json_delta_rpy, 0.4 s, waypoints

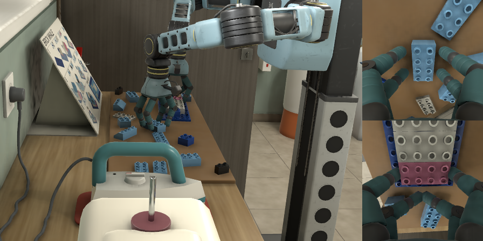R 381 -104 34, 2 2 -100, 100 -5 2, 56, tips 18 -33 130, 19 39 131, -19 5 124, -19 -6 124. L 461 155 33, 0 0 -100, 80 60 0, 43, tips 19 30 131, 19 -30 131, -19 -29 131, -19 30 131. Base. Camera 583 1559 506, -13 -94 -31, -99 12 6

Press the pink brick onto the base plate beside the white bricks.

{"right": {"position": {"x": 1.4, "y": -0.2, "z": -0.6}, "rotation": {"roll": -0.9, "pitch": 0.0, "yaw": 0.1}, "grip": 0.38, "thumb": {"thumb_x": 0.3, "thumb_y": 31.1, "thumb_z": -9.1}, "index": {"index_x": 0.0, "index_y": -49.0, "index_z": -18.9}, "middle": {"middle_x": 0.0, "middle_y": -13.3, "middle_z": -7.7}, "ring": {"ring_x": 0.0, "ring_y": 12.9, "ring_z": -8.4}}, "left": {"position": {"x": 2.1, "y": 0.6, "z": -2.9}, "thumb": {"thumb_x": 0.0, "thumb_y": -0.1, "thumb_z": 0.1}, "index": {"index_x": 0.0, "index_y": -0.4, "index_z": 0.1}, "middle": {"middle_x": 0.0, "middle_y": -0.4, "middle_z": 0.1}, "ring": {"ring_x": 0.0, "ring_y": 0.4, "ring_z": 0.1}}, "base": {"forward": 0.1, "left": 0.0, "turn_left": 0.0}}
